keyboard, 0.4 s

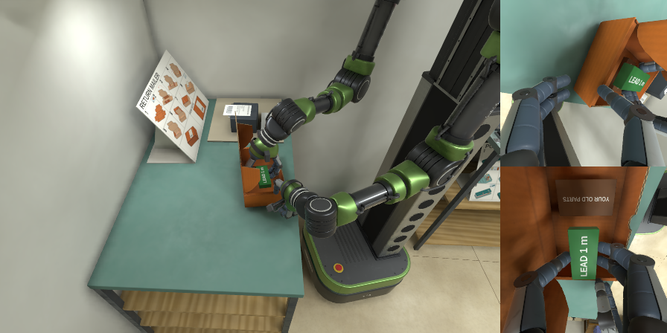R 31 697 626, 0 100 0, 98 0 22, 35, tips 0 -26 145, 12 27 146, -12 25 146. L 83 722 536, -21 84 49, -38 -54 75, 40, tips 0 29 146, 12 -28 147, -12 -28 147. Base. Camera 1646, -1 73 69, 100 2 0

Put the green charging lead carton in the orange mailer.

R> f45 x15 thumb 0 -1 1 index 0 2 1 L> x15 thumb 0 -1 0
